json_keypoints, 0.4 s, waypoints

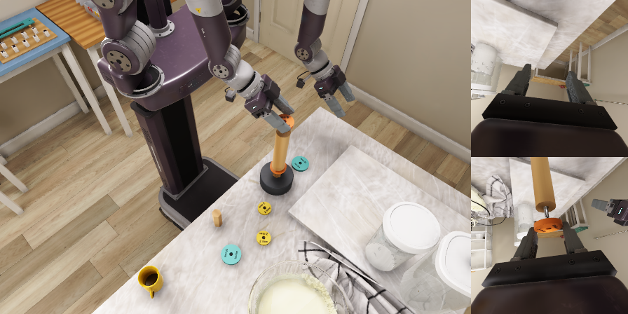R 427 -27 319, 64 29 -71, -41 91 0, 50. L 492 236 194, 70 8 -71, -11 99 0, 70. Base. Camera 696 -547 981, -37 43 -82, 78 63 -2
{"right": {"points": [350.3, -61.8, 404.0, 441.9, -58.9, 319.0, 413.0, 5.4, 319.3]}, "left": {"points": [407.8, 226.6, 278.4, 487.1, 280.7, 193.6, 497.0, 191.2, 193.5]}, "base": [0.0, 0.0, 0.000]}

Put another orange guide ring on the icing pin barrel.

{"right": {"points": [352.0, -60.4, 395.2, 441.6, -52.9, 310.2, 416.8, 2.3, 310.5]}, "left": {"points": [408.0, 226.6, 278.3, 487.4, 280.7, 193.4, 497.3, 191.3, 193.4]}, "base": [0.1, 0.0, 0.000]}
